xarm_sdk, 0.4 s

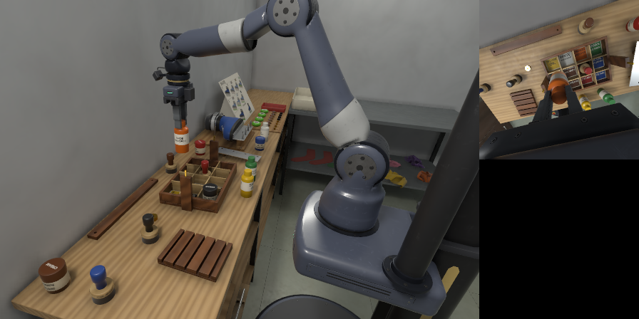R 593 -58 279, -1 0 -100, 11 -99 0, 27. Base. Camera 146 635 564, 29 -84 -45, -93 -35 5
arm.set_servo_cartesian([592.6, -57.7, 279.2, -180.0, 0.5, 6.5])
arm.set_gripper_position(207)
base.move(0.0, 0.0, 0.0)

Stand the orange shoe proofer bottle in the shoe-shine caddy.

arm.set_servo_cartesian([627.6, -149.1, 269.4, -180.2, 0.4, 6.5])
arm.set_gripper_position(0)
base.move(-0.2, 0.0, 0.0)
